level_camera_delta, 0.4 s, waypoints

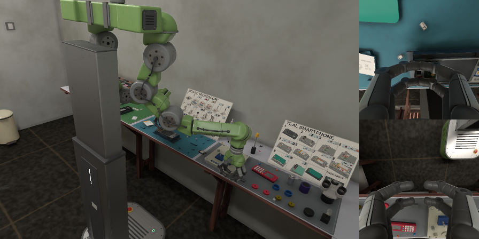R 294 708 834, 0 100 0, -77 0 63, 18, tips 18 -17 131, 18 17 131, -18 17 130, -18 -17 130. L -80 776 1396, -7 100 -7, 72 0 -69, 0, tips 19 6 129, 18 -5 129, -18 -6 131, -18 6 131. Base. Camera 807, 3 45 89, 100 -7 0

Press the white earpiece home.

R500500500t500500500i500500500m500500500r500500500 L499501499500497500500t500496497i500507496m500509494r500491494 B500500500
